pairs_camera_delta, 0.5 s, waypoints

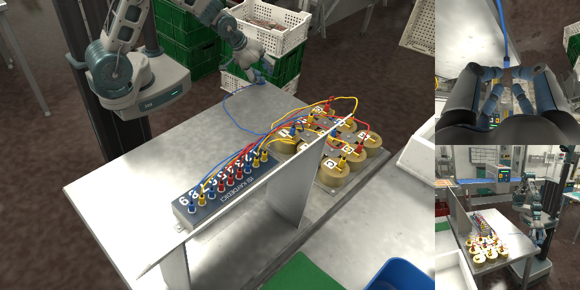R 167 -266 1208, 58 42 70, 31 -90 30, 32, tips 0 -25 157, 25 0 158, 0 26 158, -25 0 157. Base. Camera 717, -1 -71 -71

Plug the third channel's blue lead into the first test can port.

position x=-3 y=+21 z=+18 rotation rx=-0.1 ry=+0.4 rz=+0.4 grip=-3 thumb thumb_x=+0 thumb_y=+3 thumb_z=+0 index index_x=-3 index_y=+0 index_z=+0 middle middle_x=+0 middle_y=-4 middle_z=+0 ring ring_x=+2 ring_y=+0 ring_z=+0 | base forward=+0 left=+0 turn_left=+0.0
